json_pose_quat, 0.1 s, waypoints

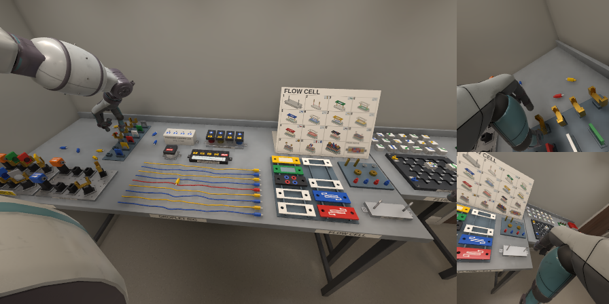R 629 -230 222, 0 0 -100, 100 0 0, 119, tips 21 -14 152, 30 130 154, 6 130 155. L 468 919 94, 0 0 -100, 56 -83 0, 29, tips 22 -24 153, 22 -93 154, 9 -54 93. Base. Head 36 40. Camera 198 50 560, 62 45 -64, 59 -81 0
{"right": {"position": [0.629, -0.230, 0.222], "rotation": [0.000, 0.707, 0.707, 0.000], "gripper": 0.119, "thumb": [0.021, -0.014, 0.152], "index": [0.030, 0.130, 0.154], "middle": [0.006, 0.130, 0.155]}, "left": {"position": [0.468, 0.919, 0.094], "rotation": [0.002, -0.956, -0.294, 0.000], "gripper": 0.029, "thumb": [0.022, -0.024, 0.153], "index": [0.022, -0.093, 0.154], "middle": [0.009, -0.054, 0.093]}, "base": [0.000, 0.000, 0.000], "head": [0.628, 0.699]}

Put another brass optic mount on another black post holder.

{"left": {"position": [0.468, 0.919, 0.080], "gripper": 0.030}, "head": [0.621, 0.700]}
